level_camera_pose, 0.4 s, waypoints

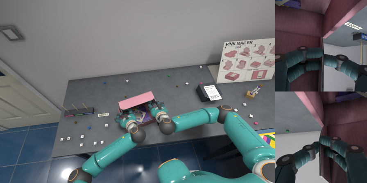R 64 720 406, -17 52 84, -99 -5 -16, 0, tips 0 -7 145, 12 5 146, -12 10 146. L -129 728 350, -43 52 74, -84 6 -53, 0, tips 0 9 129, 12 -5 130, -12 -6 131. Base. Camera 848, -4 83 56, 100 5 0
R516680352483552584401495484000t500500500i500500500m500500500 L468682338457552574416506447000t500500500i500500500m500500500 B500500500

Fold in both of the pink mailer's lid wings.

R518686348478525594403492479000t500527484i500483491m500477488 L468687335455526585413509451000t500485490i500511493m500514490
